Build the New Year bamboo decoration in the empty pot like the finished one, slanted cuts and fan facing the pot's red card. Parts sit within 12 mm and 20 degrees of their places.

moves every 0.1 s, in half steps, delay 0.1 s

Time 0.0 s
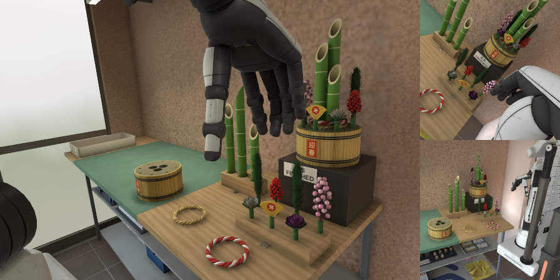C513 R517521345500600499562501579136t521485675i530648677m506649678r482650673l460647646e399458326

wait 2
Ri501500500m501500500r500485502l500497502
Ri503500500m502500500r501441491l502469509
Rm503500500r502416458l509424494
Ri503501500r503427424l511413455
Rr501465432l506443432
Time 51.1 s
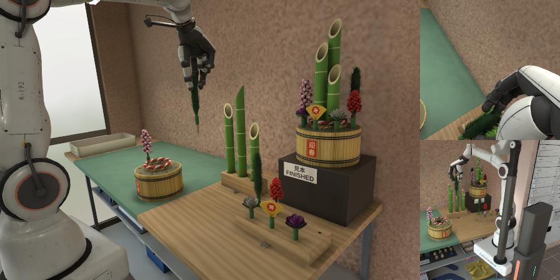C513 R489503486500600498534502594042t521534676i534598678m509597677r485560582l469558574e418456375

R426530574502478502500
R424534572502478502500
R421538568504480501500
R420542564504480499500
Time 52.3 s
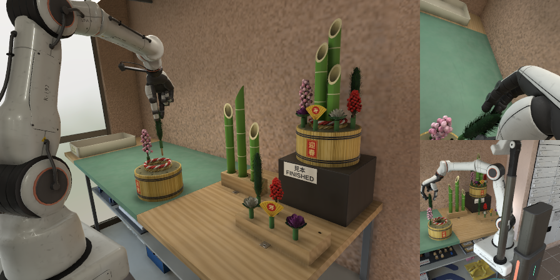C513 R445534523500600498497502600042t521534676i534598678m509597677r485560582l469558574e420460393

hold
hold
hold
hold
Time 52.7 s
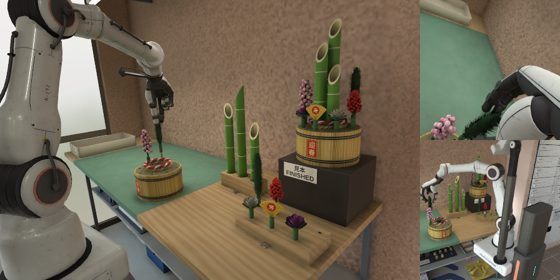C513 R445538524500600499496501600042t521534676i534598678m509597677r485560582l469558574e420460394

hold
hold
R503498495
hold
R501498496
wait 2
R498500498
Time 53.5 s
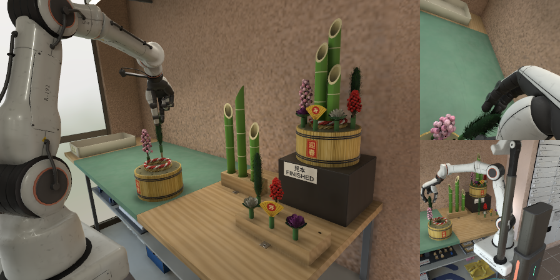C513 R445538523500600499496501600042t521534676i534598678m509597677r485560582l469558574e420460394

R496504499
R496506499t502505499m500498499
R500504498
R502506498
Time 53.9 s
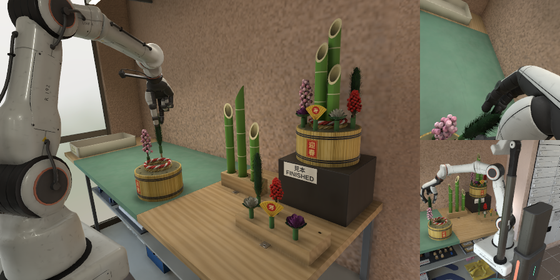C513 R445539524500600499496501600042t522534676i534598678m509597677r485560582l469558574e420460394

R501508496
R499508496
R499508496
hold
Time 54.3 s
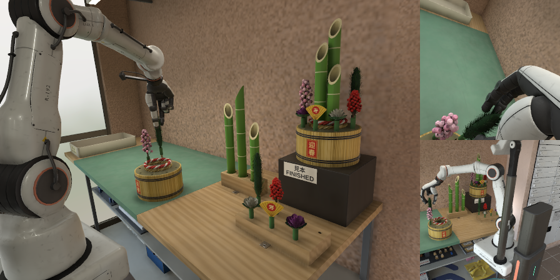C513 R445541524500600499496501600042t522534676i534598678m509596676r485560582l469558574e420460394

hold
hold
hold
Rt500506500m500499500
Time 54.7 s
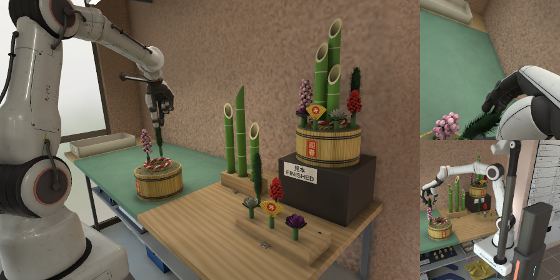C513 R445542524500600499496501600042t522534676i534598678m509596676r485560582l469558574e420460394

R502500498
R503506495502500502500
R507512493503500504500
R505514495
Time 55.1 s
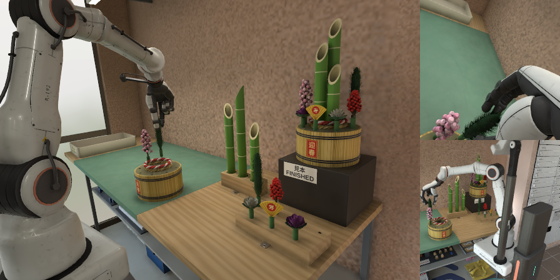C513 R445543523499600500496500600042t521534677i534598678m509597677r485560582l469558574e420460394

R502516498
R497516496
R499516496
R502512498
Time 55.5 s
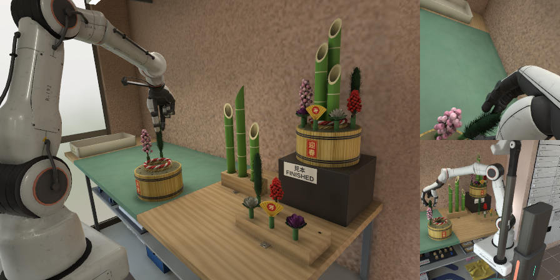C513 R445547523498600500496500600042t521534677i534598678m509597677r485560582l469558574e421460395

R502510498
hold
hold
hold
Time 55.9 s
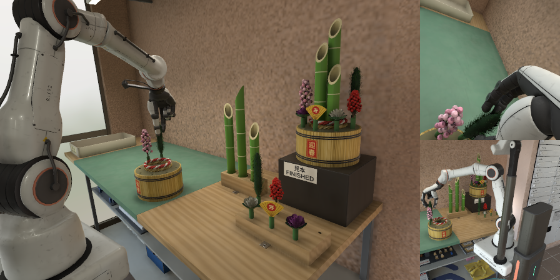C513 R445549523498600500496500600042t521534677i534598678m509597677r485560582l469558574e421460395

Rt500504499i500497500
Rt500501500i500499500m500499500
Rt500499500i500501500m500501500
Rt500498500i500501500m500502500
Rt500498500i500502500m500503500
Rt500497500i500503500m500503500
Rt500494500i500506500m500506500r500499502l500499502
Rt500493500i500507500m500507501l501498505
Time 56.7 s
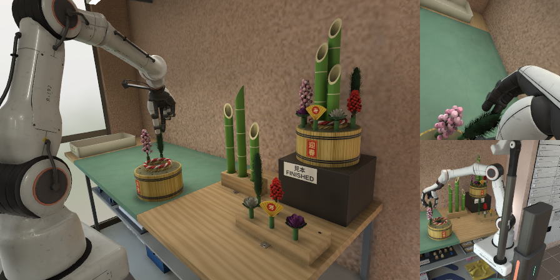C513 R445549523498600500496500600049t521531677i534601678m509600677r485560582l469558574e421460395

Rm500506501r501496506l500499505
Rt500498500r501496506l500499503
Rm500502500r500497505l500500502
Rr500500503l501500502
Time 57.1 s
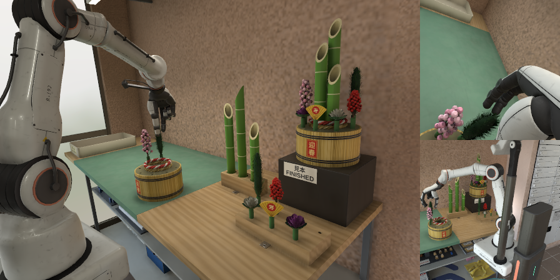C513 R445549523498600500496500600061t521525677i534607678m509607678r486556588l469557579e421460395

R499492496r500500503l501500502
R499474496l501500502
R500454498r500500503l500500502
R500440498r500501502l500500502
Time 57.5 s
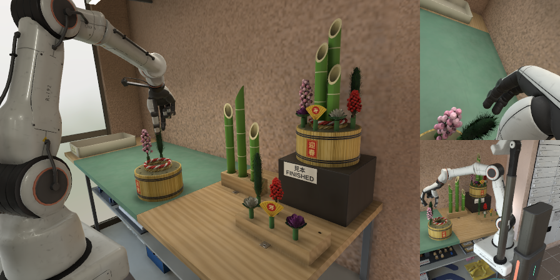C513 R445546523498600500496500600061t521525677i534607678m509608678r486556592l470556581e421460395

R500438498l500500502
R500438498
R501444494l501499501
R510456488
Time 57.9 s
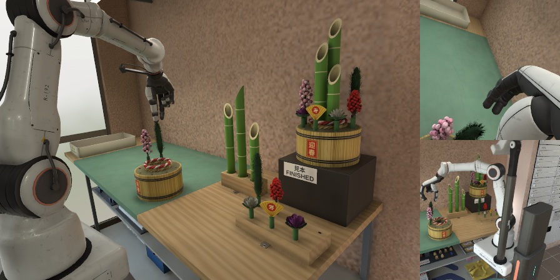C513 R445533523498600500496500600061t521525677i534607678m509608678r486557593l469556584e420460393

R523472476500504500500t500499500i500502500m500501500
R543484459500508500500l500500501
R560488441500512500500m500501500
R573492431500516500500
